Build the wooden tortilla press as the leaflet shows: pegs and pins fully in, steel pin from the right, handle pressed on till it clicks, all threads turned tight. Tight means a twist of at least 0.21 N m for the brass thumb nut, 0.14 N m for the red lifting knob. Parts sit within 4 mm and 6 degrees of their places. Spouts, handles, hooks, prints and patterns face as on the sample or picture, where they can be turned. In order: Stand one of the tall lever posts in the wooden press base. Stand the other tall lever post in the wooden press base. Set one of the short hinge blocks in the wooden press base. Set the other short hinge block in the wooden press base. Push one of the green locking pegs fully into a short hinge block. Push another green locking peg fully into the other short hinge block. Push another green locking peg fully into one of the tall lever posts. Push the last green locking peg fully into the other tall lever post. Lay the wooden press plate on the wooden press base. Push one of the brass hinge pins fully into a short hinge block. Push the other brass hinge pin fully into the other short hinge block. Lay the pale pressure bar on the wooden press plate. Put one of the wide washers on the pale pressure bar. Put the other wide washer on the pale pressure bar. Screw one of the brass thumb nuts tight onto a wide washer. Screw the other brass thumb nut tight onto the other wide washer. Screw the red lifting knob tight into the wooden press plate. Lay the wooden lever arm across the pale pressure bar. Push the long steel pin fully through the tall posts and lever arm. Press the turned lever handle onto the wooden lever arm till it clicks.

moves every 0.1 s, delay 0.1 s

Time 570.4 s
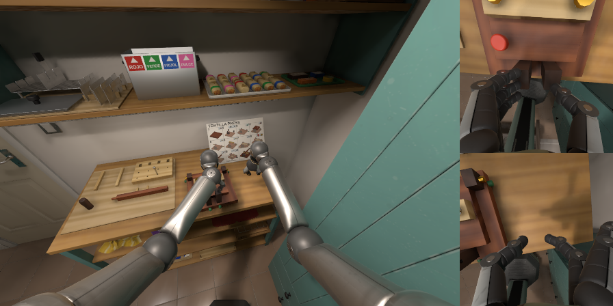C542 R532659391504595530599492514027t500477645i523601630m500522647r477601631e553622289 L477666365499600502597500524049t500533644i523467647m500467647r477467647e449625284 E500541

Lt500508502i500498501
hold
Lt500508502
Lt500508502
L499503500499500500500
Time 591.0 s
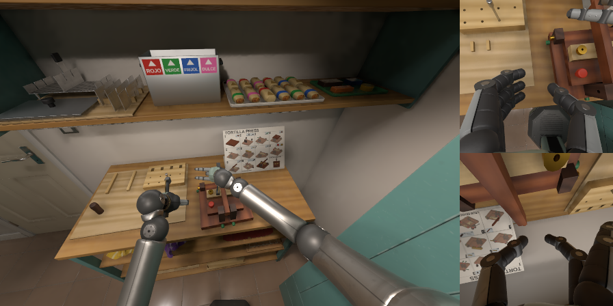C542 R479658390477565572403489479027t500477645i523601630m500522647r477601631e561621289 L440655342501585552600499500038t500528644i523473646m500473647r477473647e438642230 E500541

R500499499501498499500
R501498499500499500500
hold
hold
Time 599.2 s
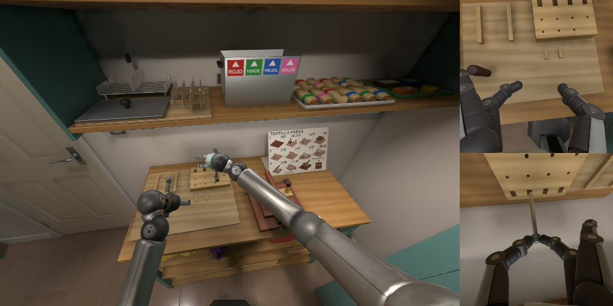C542 R477642398477564573403493475008t500486644i523583644m500512646r477583644e558615296 L440655342501585552600499500057t500545645i523397629m500470647r477398630e438642230 E500541

Lt500490500m500512500 B487484508
Lt500489500m500512500 B481475512
Lt500488500m500505500 B475467516
Lt500488500m500505500 B471461519
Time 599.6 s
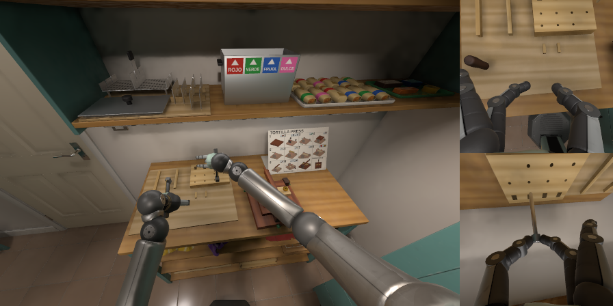C542 R478642397477564573403494475008t500486644i523583644m500512646r477583644e558615295 L441655341501586552600499500033t500534645i523397629m500484647r477398630e437642230 E500541

Lt500488500m500503500 B466455522
Lt500488500 B464452523
Rm500459472 Lt500488500 B461448525
Lt500491497i500502502m500515494r500501501 B460446526
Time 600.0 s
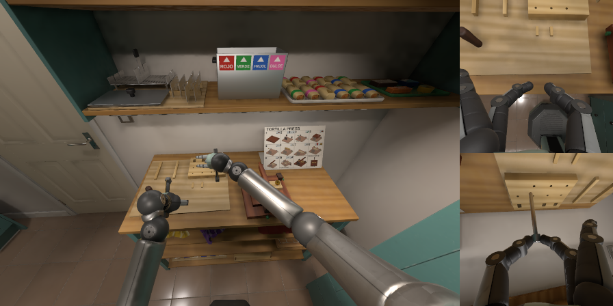C542 R477642398477564574403493475008t500486644i523583644m500512646r477583644e556615297 L440655341501585552600499500016t500521645i523397629m500487647r477398630e435642233 E500541

Lt500499500i500501500m500501500r500500499 B459444527
Lt500498500 B460446526
Lt500495498m500504498r500500499 B461448526
Lt500484493i500501501m500522488r500501501 B464451524
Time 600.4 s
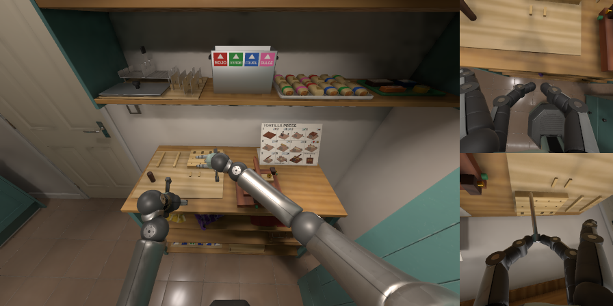C542 R477642398477564574403493475008t500486644i523583644m500512646r477583644e555615298 L440655342501585552600499500007t500516644i523401632m500491646r477401632e435642233 E500541

Lt500499501i500496496m500496501r500496496 B467456522
Li500496496r500496496 B471462518
B476468515
Li500498498r500498498 B482475512
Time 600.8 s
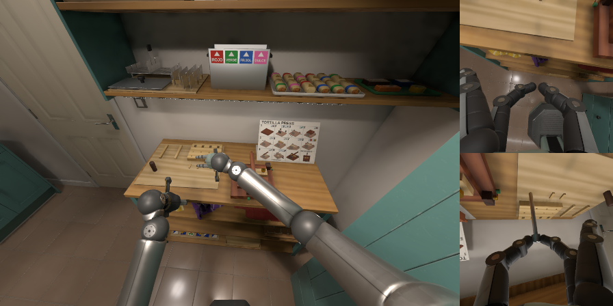C542 R477642398477564574403493475008t500486644i523583644m500512646r477583644e555615297 L440655342501585552600499500005t500513644i523402633m500491646r477402633e435642233 E500541

B487484509
Li500498498r500495495 B493492504
hold
Li500498498
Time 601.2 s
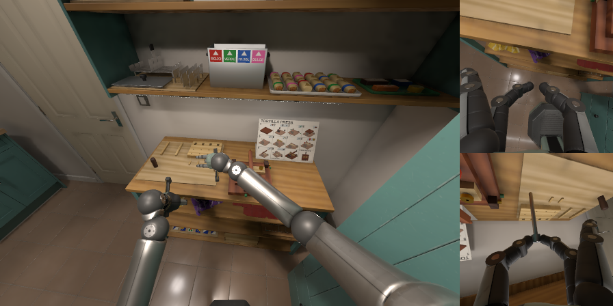C542 R477642399477564574403493475008t500486644i523583644m500512646r477583644e556615297 L440655342501585552600499500008t500514645i523403634m500488646r477403634e437642231 E500541

Li500497497
hold
Li500495496
hold
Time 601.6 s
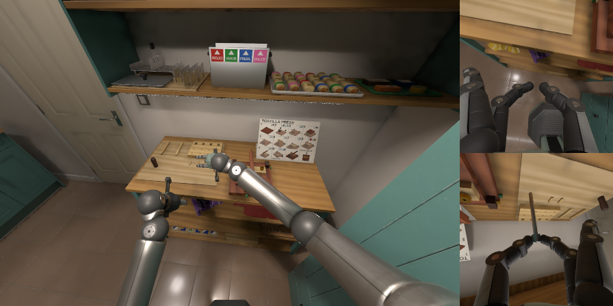C542 R477642398477564573403494475008t500486644i523583644m500512646r477583644e558615295 L440655341501585552600499500009t500514645i523405636m500488646r477402633e438642230 E500541

hold
Li500496496
Li500496497
hold
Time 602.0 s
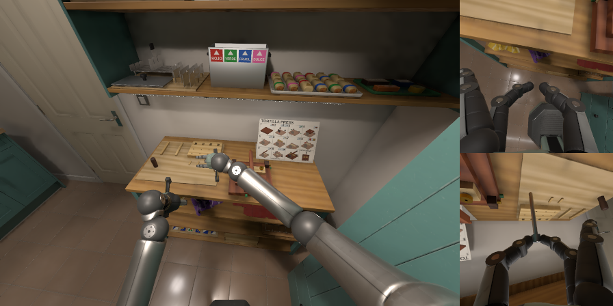C542 R477642398477564573403493475008t500486644i523583644m500512646r477583644e558615296 L440655342501585552600499500009t500514645i523401632m500488646r477402633e437642230 E500541

R506497500497502500500 L506499501500501501500
R515494502493506499500 L513499504499504504500
R528493502488512503500 L524500510499510506500
R542493501485518510500 L536501518500517508500
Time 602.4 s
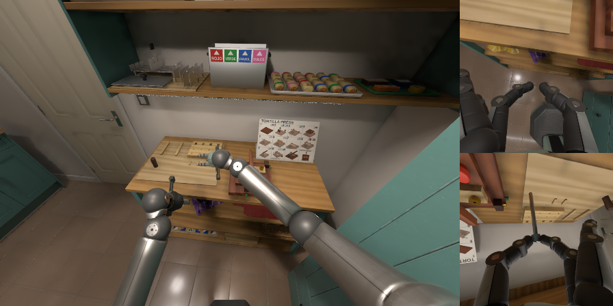C542 R481641399481569570402492482008t500486644i523583644m500512646r477583644e556615296 L444655343500586551600503496009t500514645i523398629m500488646r477402633e433641232 E500541

R553494499484521515500 L546501523502522509500r500498498
R559496497485520515500 L549501525503525510500
R561497495486517513500 L551501526505527511500r500495496
R560497494487513511500 L550501526507528512500
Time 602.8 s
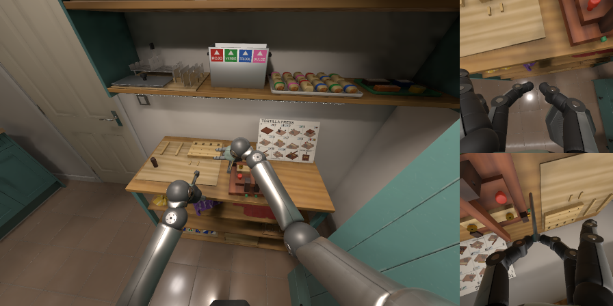C542 R504639398484581557405471514008t500486644i523583644m500512646r477583644e552620290 L463656354505585553591517463009t500514645i523397629m500488646r477403634e433641243 E500541

R558497493489509509500 L548502526508529512500
R558498492489506508500 L548502527509531512500
R557498490490507509500 L548502527510530511500r500498498
R557497489490509512500 L549502528511530509500
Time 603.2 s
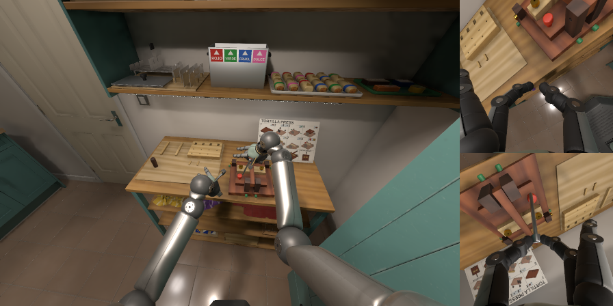C542 R529639395479587545413462532008t500486644i523583644m500512646r477583644e544621287 L484657366513580558563539432009t500514645i523397629m500488646r477399630e440639253 E500541

R557499488489514516500 L549503529512530508500
R554500487488519519500 L548503529513529507500r500498498e516490526
R549509486487523523500 L543507527514528507500
R542521486486527527500 L536514524515528506500r500497497
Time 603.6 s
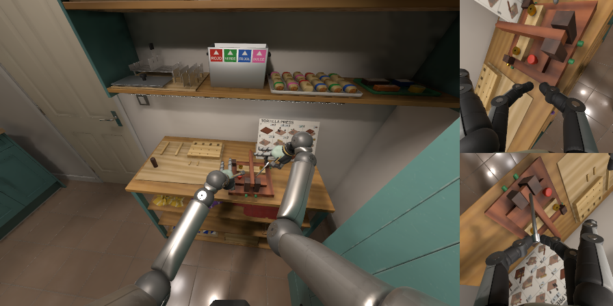C542 R553641389465586536435450557008t500486644i523583644m500512646r477583644e538616290 L504659380529572563524558422009t500514645i523397629m500488646r477399631e447636262 E500541

R533535486485527529500 L523519516513523505500
R528545486484524529500 L510519507510515504500
R523549489483520523500 L503513501506508502500
R520549492482517516500
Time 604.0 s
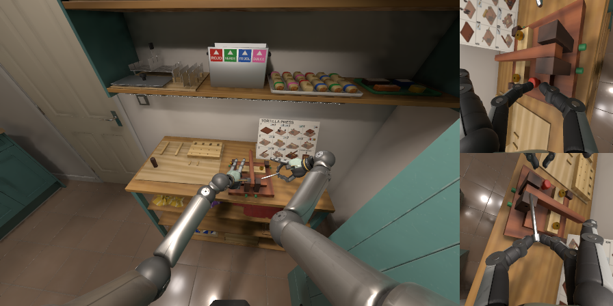C542 R566657384443575534485450585008t500486644i523583644m500512646r477583644e540613294 L514667385542565564497571430009t500514645i523397629m500488646r477399631e446633269 E500541

R514540496484512510500
R508529497488508506500
R502515498493505502500
Rt500525487m500459471 L498499499500500500500
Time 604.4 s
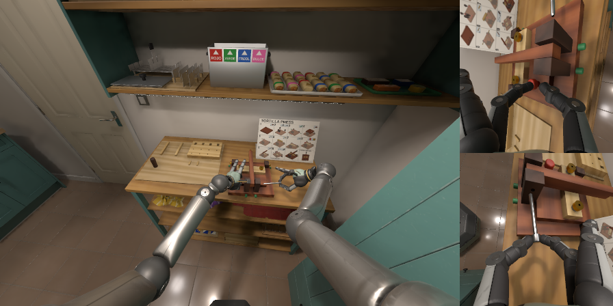C542 R571673383437573528505468595008t500486644i523583644m500512646r477583644e552614296 L513667386543564564496572430009t500514645i523397629m500488646r477399631e445633269 E500541

hold
hold
hold
hold
hold
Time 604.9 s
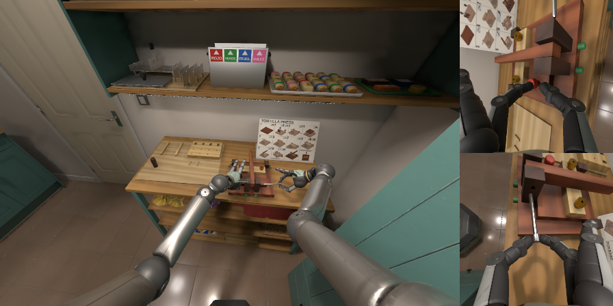C542 R571674383438573528506469595008t500486644i523583644m500512646r477583644e554614296 L514667386543564564496572430009t500514645i523397629m500488646r477399631e445633270 E500541

R499498500
hold
hold
R498499498500500501500 L499500498
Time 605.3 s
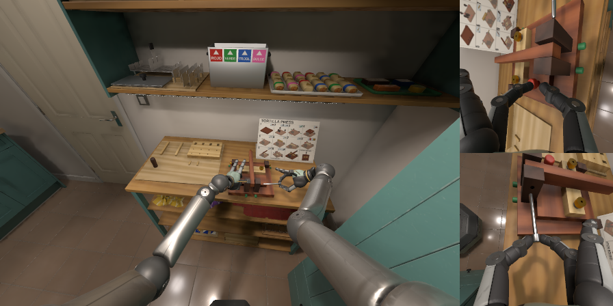C542 R571674383438573528506469595008t500486644i523583644m500512646r477583644e554614296 L514667386543564564496572430009t500514645i523397629m500488646r477399631e445633270 E500541

R496500499499501502500 L502506498501499500500
R493501499498503503500 L506511497
R492502499497504503500 L508510497
R492502499497503503500 L506505498
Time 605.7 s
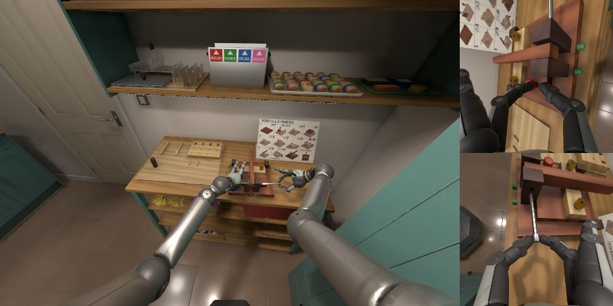C542 R570674383437572528509471595008t500486644i523583644m500512646r477583644e553614296 L515670385542564564496572431009t500514645i523397629m500488646r477399631e446633269 E500541

R495500499498501502500 L504502499
hold
hold
L500498498
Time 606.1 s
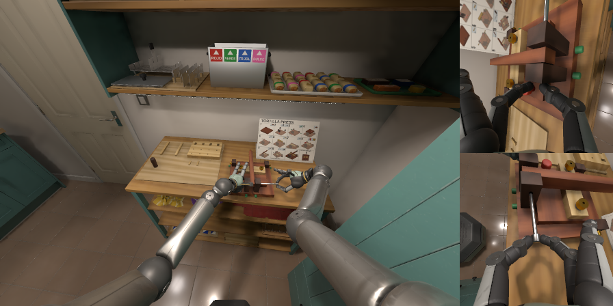C542 R568675383435571527512475596008t500486644i523583644m500512646r477583644e553614296 L517672385542564564496572431009t500514645i523397629m500488646r477399631e447633269 E500541

R499499498
R498499498500501500500
R496500499
R495499499
R495499499
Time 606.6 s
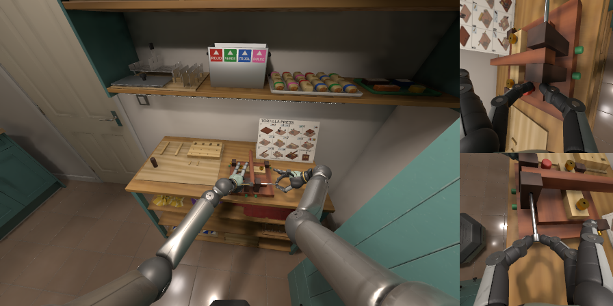C542 R567676383435571527513475596008t500486644i523583644m500512646r477583644e552614296 L517672385542564564496572431008t500514645i523397629m500488646r477399631e447633269 E500541

R495498499
R495498499
R495498499
R494499499 Lt500500499
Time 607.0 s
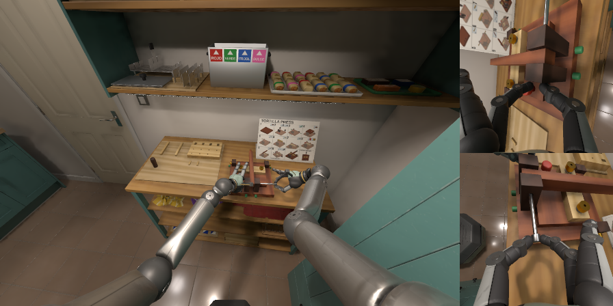C542 R565675383435571527513475596008t500486644i523583644m500512646r477583644e551614295 L517672385542564564496572431008t500514645i523397629m500488646r477399631e447633269 E500541

R493499499
R493499499
hold
hold
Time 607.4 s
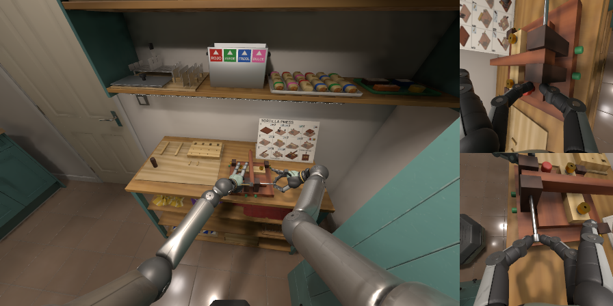C542 R564675383436571528513475596008t500486644i523583644m500512646r477583644e549614295 L517672385542564564496572431008t500514644i523397629m500488646r477399631e447633269 E500541

hold
R495499499 Lt500500501
R494499499
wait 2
R495499499
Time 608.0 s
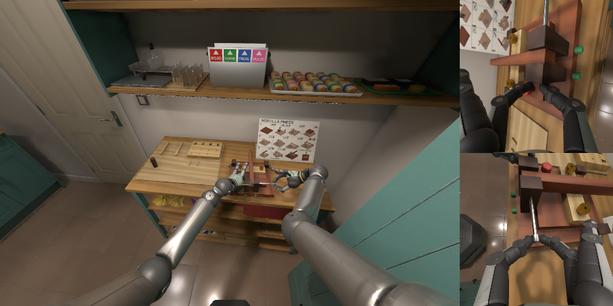C542 R564675383436571528513475596008t500486644i523583644m500512646r477583644e549614295 L517672385542564564496572431008t500514645i523397629m500488646r477399631e446633269 E500541

hold
hold
R494499499
R493499499
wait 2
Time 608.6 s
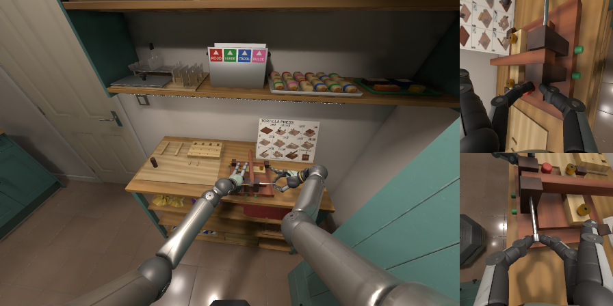C542 R563675383436571528513475596008t500486644i523583644m500512646r477583644e549614295 L517672385542564564496572431008t500514645i523397629m500488646r477399631e446633269 E500541

hold
R494499498
R491499499
R489499499
R489499499
R489499499 Lt500501500
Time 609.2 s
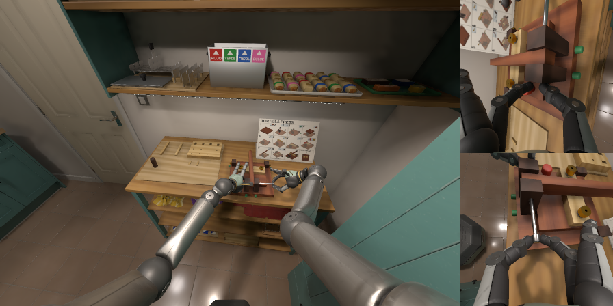C542 R562675383436571528513475596008t500486644i523583644m500512646r477583644e548614295 L517672385542564564496572431008t500514645i523397629m500488646r477399631e446633269 E500541

R489499499
R489499499
R489499499
R489500499
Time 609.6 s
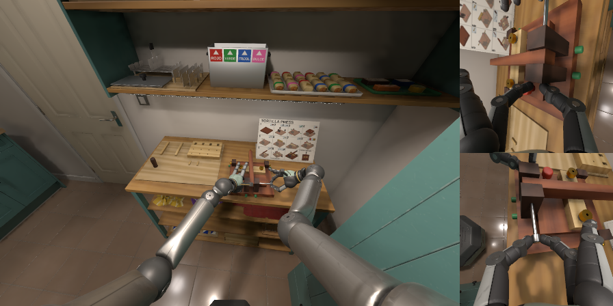C542 R559675384436571528513474596008t500486644i523583644m500512646r477583644e546615294 L517672385542564564496572431008t500514645i523397629m500488646r477399631e446633269 E500541

R489500499
R489499499
R489499499
R489499499
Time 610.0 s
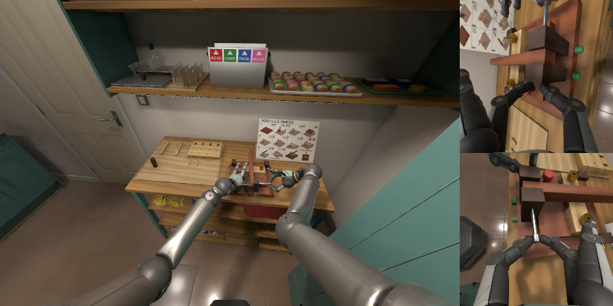C542 R557675384436571528513475596008t500486644i523583644m500512646r477583644e544615294 L517672385542564564496572431009t500514645i523397629m500488646r477399631e446633269 E500541

R489499499
R489499499500500500500
R489500499
R489499499
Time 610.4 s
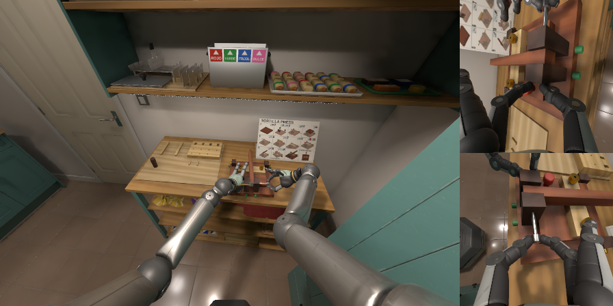C542 R554675384436571528513475596008t500486644i523583644m500512646r477583644e543615293 L517672385542564564496572431009t500514645i523397629m500488646r477399631e446633269 E500541

R489499499
R489499499
R489499499
R489499499
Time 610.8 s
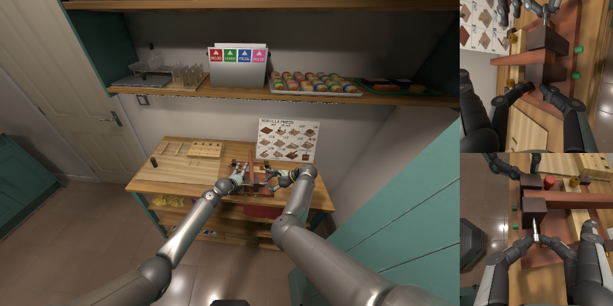C542 R552675384436572528513475596008t500486644i523583644m500512646r477583644e541615293 L517672385542564564496572431009t500514645i523397629m500488646r477399631e447633269 E500541

R490499499
R489499499
R489499499
R489499499
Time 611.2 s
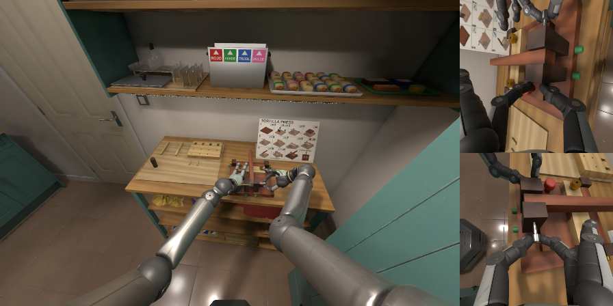C542 R549675384436572528513475596008t500486644i523583644m500512646r477583644e539615292 L517672385542564564496572431009t500514645i523397629m500488646r477399631e447633269 E500541

R489499499 Lt500500501
R490499499
hold
hold
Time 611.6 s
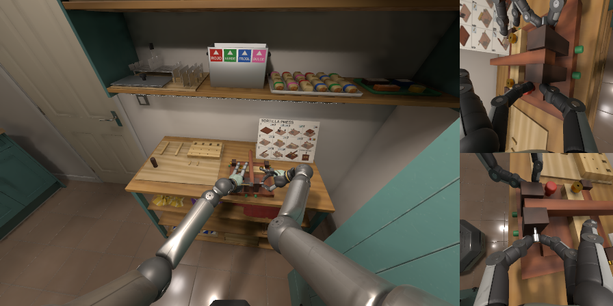C542 R547675384436572528513475596008t500486644i523583644m500512646r477583644e538615291 L517672385542564564496572431009t500514645i523397629m500488646r477399631e447633269 E500541

hold
R496499499t500513494i500503498m500476488r500503498
Rt500499500i500501500m500499500r500501500
R497499499m500501500
R498499498 Lt500500499
Rt500500499
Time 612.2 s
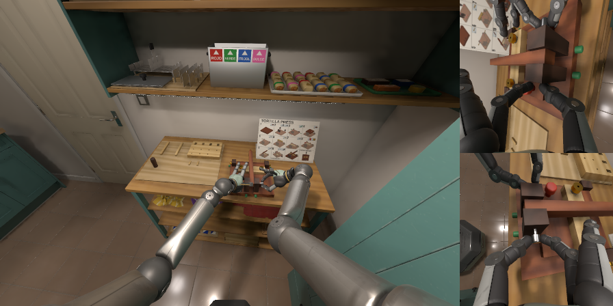C542 R547675384436571528513475596012t500484644i523583644m500514647r477583644e538615292 L517672385542564564496572431008t500514645i523397629m500488646r477399631e447633269 E500541

R501499498t500499500m500500499
R505499498t500496500i500504497m500504499r500504497
R508499498t500495500m500505499
R512498498t500497500i500503499m500504500r500503499
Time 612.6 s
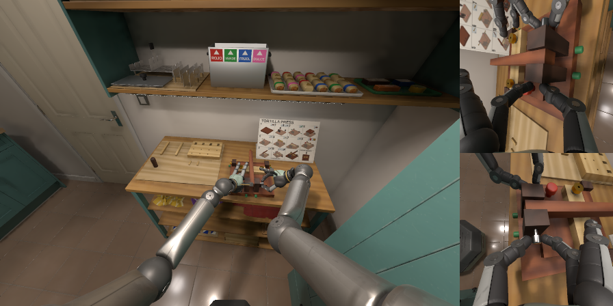C542 R547675384436571528513475596015t500483644i523584643m500516646r477584643e539615292 L517672385542564564496572431008t500514645i523397629m500488646r477399631e447633269 E500541

R514498499i500507495r500509494
R512497503t500500501i500511492m500500501r500511492
R507495507i500513491r500512491
R504494510t500500501i500510492r500509493
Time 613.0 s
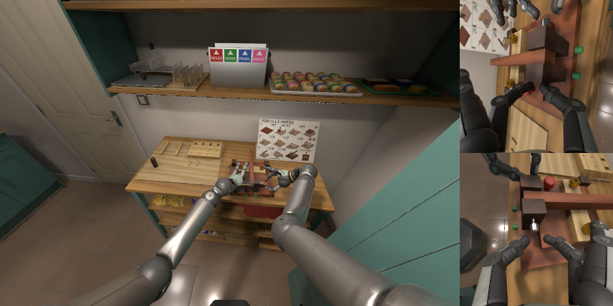C542 R553675384435571528513475596022t500480644i523591638m500520646r477592637e542615293 L517672385542564564496572431008t500514645i523397629m500488646r477399631e447633269 E500541

R501495511499500500500i500506495r500506495
R500496507
Ri500502498
Rr500501499 Lt500500501
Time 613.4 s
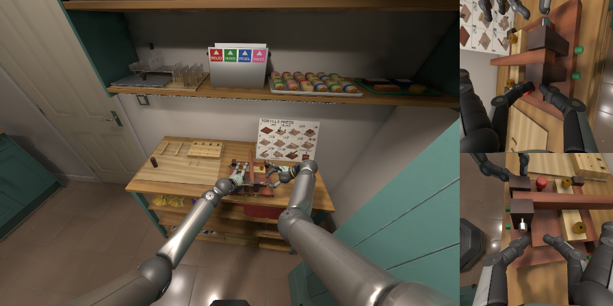C542 R553673389435571527513476596021t500480645i523601630m500519647r477601630e547612296 L517672385542564564496572431008t500514645i523397629m500488646r477399631e447633269 E500541

R500498498
hold
R497499499
R495499499 Lt500501500
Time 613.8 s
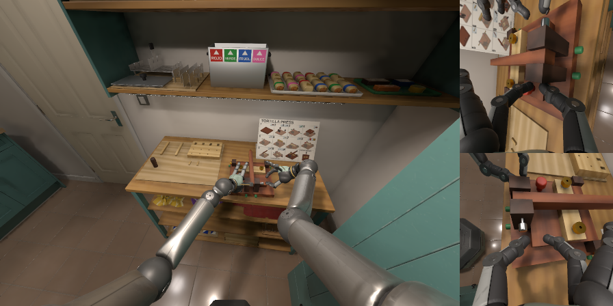C542 R554673389435571527513476596021t500480645i523602629m500519647r477602629e546612296 L517671385542564564496572431008t500513645i523397629m500488646r477399631e447633269 E500541

R494499499
R494498499
R493499499
R492499499
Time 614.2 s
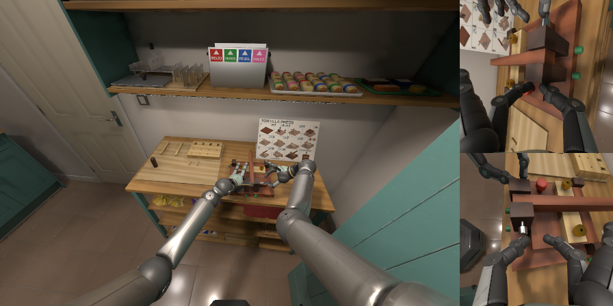C542 R552673389436572527513476596021t500480645i523602629m500519647r477602629e545612296 L517672385542564564496572431008t500513645i523397629m500488646r477399631e447633269 E500541

R490499499t500499500
R489499500
R489499500
R489498499
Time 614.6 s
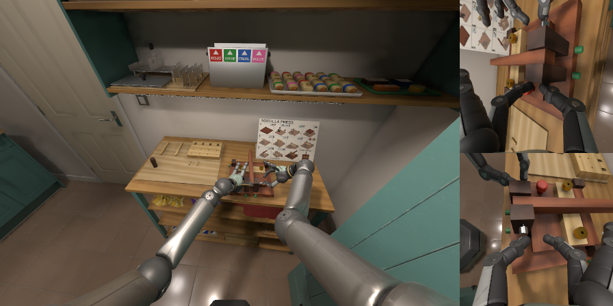C542 R550673389436572527513476596021t500480645i523602629m500519647r477602629e544613296 L516672385542564564496572431008t500513645i523397629m500488646r477399631e446633269 E500541

R489499499t500498501
R489499500
hold
hold
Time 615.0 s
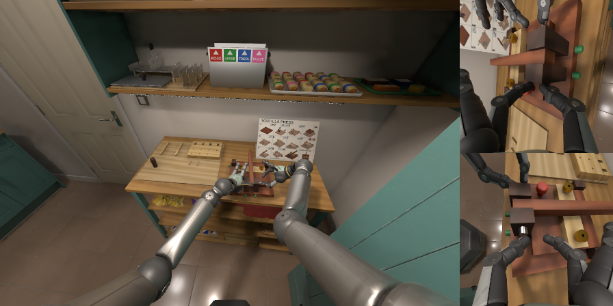C542 R548673389436572527513475596021t500480644i523602629m500519647r477602629e543613295 L516672385542564564496572431008t500513645i523397629m500488646r477399631e446633269 E500541

R494498499
R498495499t500496501m500502500 L502499499
R505488498t500494501 L503499499
R510481498t500494501m500502500
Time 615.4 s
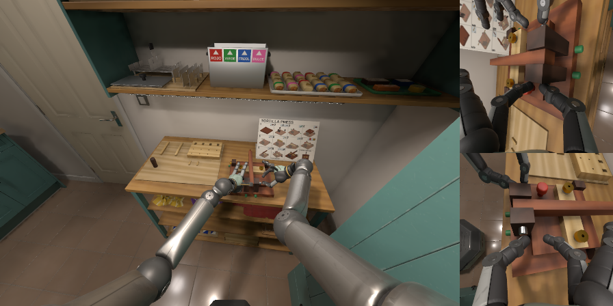C542 R549672389436572527513476596022t500479645i523602629m500519647r477602629e543613295 L516672385542564564496572431008t500513645i523397629m500488646r477399631e446633269 E500541

R511480498t500497500 L502498499
R508482498t500501500
R503489498 Lt500501500
L500499499
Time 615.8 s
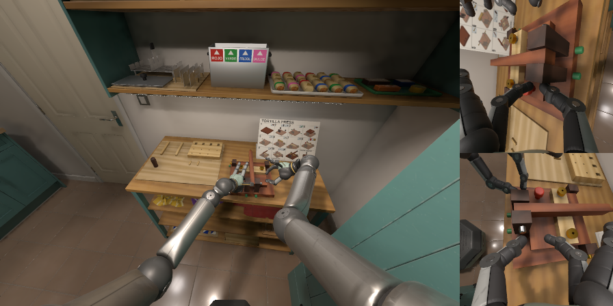C542 R553665389436572527513476596028t500475645i523602629m500521647r477602629e543611297 L518671385542564564496572431009t500514645i523397629m500488646r477399631e447632270 E500541

L497496499
R500499499 L493492499t500501501
L490484500500499500500
L489478500t500499500
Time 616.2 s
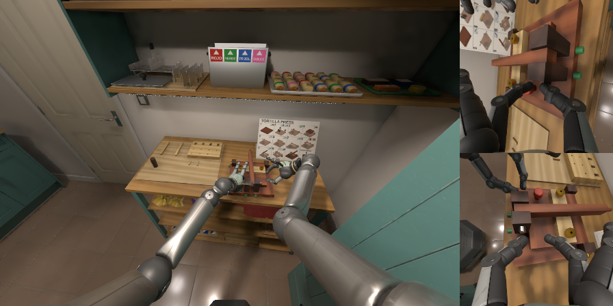C542 R553664389435571527513476596027t500477645i523602629m500521647r477602629e543611297 L516670385542564564496572431009t500514645i523397629m500488646r477399631e446633269 E500541

L492479500
L494485499
L497491499
hold
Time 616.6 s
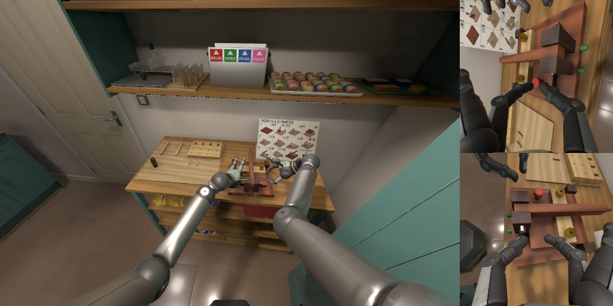C542 R553664389435571527513476596026t500477645i523602629m500521647r477602629e543611297 L513662385542564565497572431009t500514645i523397629m500488646r477399631e446633269 E500541

hold
hold
Lt500503501i500501501m500497501r500498498
Lt500518505i500508506m500482505r500505504
Lt500536506i500518513m500463505r500512509
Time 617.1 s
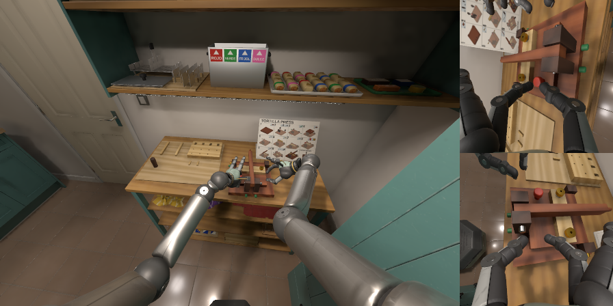C542 R553664389435571527513476596026t500477645i523602629m500521647r477602629e543611297 L513661385542564565497572431012t500515646i523398630m500486647r477400632e445633269 E500541

Lt500552501i500524515m500452502r500519512
Lt500548495i500521511m500458496r500515508
Li500513506m500471494
hold
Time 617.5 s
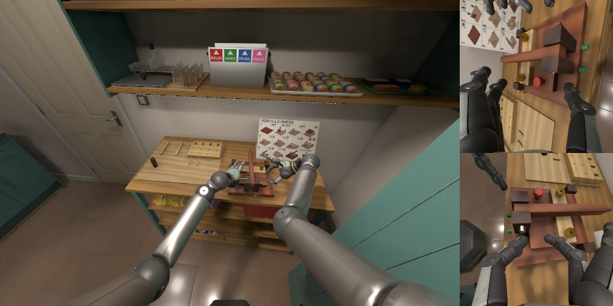C542 R553664389435571527513476596026t500477645i523602629m500521647r477602629e543611297 L513662385542564565497572431111t500564649i523422645m500436650r477423647e445633269 E500541

Lt500508497i500502501
Lt500503499r500496497
R500497498499502499500 L496498499500498499500t500498499i500505500m500503499r500504498
R501493498496505497500 L489495498500495497500t500494500i500508500m500507500r500507498
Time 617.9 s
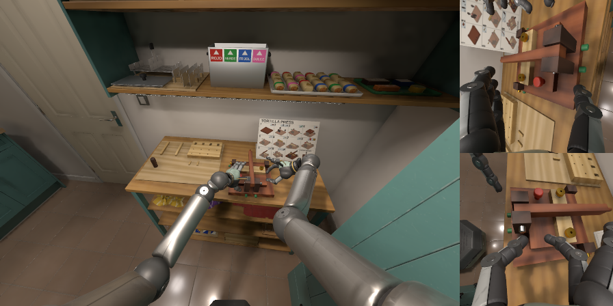C542 R553664389436572527513476596026t500477645i523602629m500521647r477602629e543611297 L513661385542564565497572431126t500575645i523426646m500427647r477426649e445633269 E500541

R504489496490509494500 L475493496501491495500t500491500i500510500m500509500r500510498
R508486494485515491500 L458494494501485491500t500490500i500510500m500510500r500507498
R512486492483520489500 L446497494501481488500t500491500i500510500m500510500r500507499
R515490490483521488500 L442498494502480487500t500492500i500511500m500511500r500509500
